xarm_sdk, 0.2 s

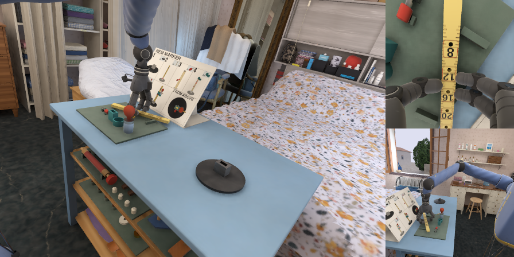R 727 250 17, 1 0 -100, 67 74 0, 20, tips 0 -24 158, 15 18 160, -15 19 160. Base. Camera 487 -648 422, 46 78 -43, 89 -43 18
arm.set_servo_cartesian([727.2, 249.5, 17.1, 179.8, 0.2, 138.0])
arm.set_gripper_position(110)
arm.move_thumb(0.0, -23.7, 158.4)
arm.move_index(15.2, 18.4, 159.8)
arm.move_middle(-15.2, 18.6, 160.1)
base.move(0.0, 0.0, 0.0)

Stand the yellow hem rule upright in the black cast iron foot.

arm.set_servo_cartesian([726.2, 250.2, 39.1, 179.9, 0.3, 138.0])
arm.set_gripper_position(25)
arm.move_thumb(0.0, -18.7, 156.6)
arm.move_index(15.2, 13.4, 158.3)
arm.move_middle(-15.2, 13.9, 158.4)
base.move(0.1, 0.0, 0.0)
